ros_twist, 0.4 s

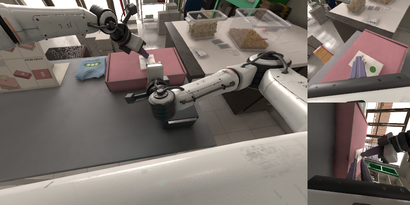R 526 -65 901, 94 -2 -33, 33 -1 94, 14. L 649 -63 887, 41 -49 -77, -76 -65 0, 0. Base. Head -10 56. Camera 140 -13 1217, 55 -10 -83, -18 -98 0

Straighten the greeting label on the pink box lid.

right_twist: {linear: {x: 0.015, y: 0.000, z: 0.034}, angular: {x: 0.02, y: 0.34, z: -0.02}}
right_gripper: {position: 0.014}
left_twist: {linear: {x: -0.005, y: 0.028, z: 0.063}, angular: {x: 0.00, y: 0.00, z: 0.00}}
left_gripper: {position: 0.040}
cmd_vel: {linear: {x: 0.000, y: 0.000}, angular: {z: 0.000}}
head: {pan: 0.00, tilt: 0.00}
